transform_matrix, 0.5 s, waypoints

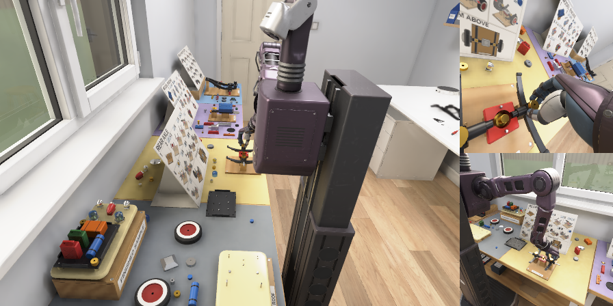R 144 -503 91, 0 0 -100, 63 -77 0, 14, tips 11 26 104, 20 52 105, 5 53 105, -9 36 47, -18 35 43. Base. Camera 166 685 734, 3 -86 -50, -100 -6 3
matrix: 0.774 0.633 0.003 0.144 0.633 -0.774 0.001 -0.503 0.002 0.001 -1.000 0.091; gripper: 0.014; thumb: 0.011 0.026 0.104; index: 0.020 0.052 0.105; middle: 0.005 0.053 0.105; ring: -0.009 0.036 0.047; little: -0.018 0.035 0.043
base: 0.000 0.000 0.000

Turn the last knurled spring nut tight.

matrix: 0.546 0.838 -0.002 0.145 0.838 -0.546 -0.001 -0.507 -0.002 -0.001 -1.000 0.093; gripper: 0.020; thumb: 0.010 0.023 0.104; index: 0.020 0.055 0.105; middle: 0.005 0.057 0.105
